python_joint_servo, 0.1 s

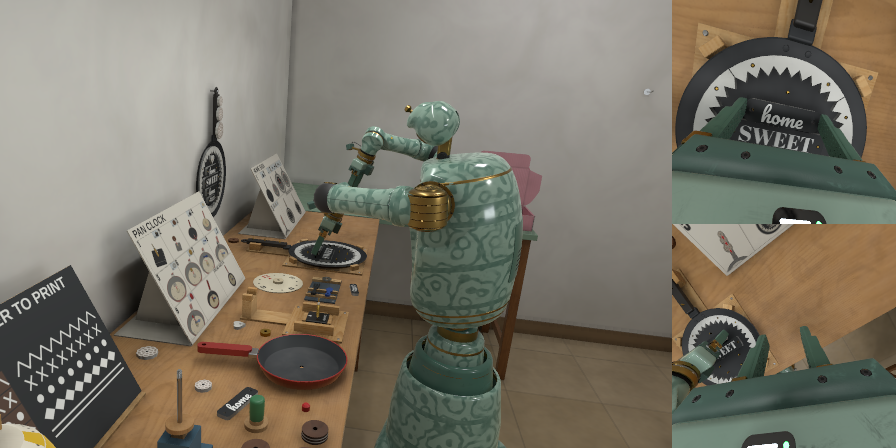R joints 120 72 -92 119 -128 106 19, 504 -346 216, 34 -3 -94, -10 -99 0, 44. L joints 98 -11 -100 72 -144 100 70, 532 -103 38, 34 9 -94, 25 -97 0, 99. Torso joints 224. Base. Camera -120 1523 631, 33 -90 -28, -93 -36 8
right.servo_j([2.093, 1.256, -1.599, 2.074, -2.236, 1.856, 0.328])
right.gripper.move(0.044)
left.servo_j([1.702, -0.185, -1.748, 1.265, -2.517, 1.754, 1.229])
left.gripper.move(0.099)
torso.move(0.224)
base.move(0.000, 0.000, 0.000)

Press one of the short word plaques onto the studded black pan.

left.servo_j([1.689, -0.186, -1.754, 1.263, -2.524, 1.745, 1.236])
left.gripper.move(0.089)
